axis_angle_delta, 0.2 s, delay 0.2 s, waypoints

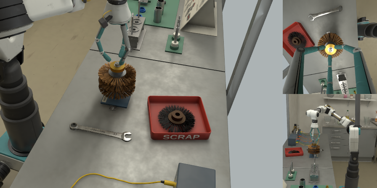R 469 12 190, 1 0 -100, -81 59 -1, 37, tips 0 -25 199, 22 13 200, -22 13 200. Base. Camera 764 -742 767, -19 72 -67, 95 32 7

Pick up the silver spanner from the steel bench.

position: 0.9 -5.0 0.2; rotation: -0.04 -0.06 1.00 28.2; gripper: 3.8; thumb: 0.0 0.0 0.1; index: 0.0 0.0 0.0; middle: 0.0 0.0 0.0
base: 0.1 0.0 0.0
